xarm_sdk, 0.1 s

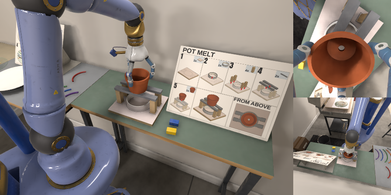R 411 199 170, 0 -1 -100, 83 56 0, 97, tips 0 -61 147, 49 26 147, -46 25 147. Base. Camera 131 -397 606, 36 67 -65, 87 -49 -3
arm.set_servo_cartesian([410.8, 199.2, 169.9, -179.8, 0.2, 124.3])
arm.set_gripper_position(581)
arm.move_thumb(0.0, -61.4, 146.9)
arm.move_index(49.3, 26.4, 146.8)
arm.move_middle(-46.0, 25.3, 146.6)
base.move(0.0, 0.0, 0.0)

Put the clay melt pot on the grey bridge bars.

arm.set_servo_cartesian([410.9, 199.2, 168.2, -179.9, 0.2, 124.3])
arm.set_gripper_position(496)
arm.move_thumb(0.0, -59.1, 147.7)
arm.move_index(46.3, 24.4, 146.8)
arm.move_middle(-43.0, 23.3, 146.5)
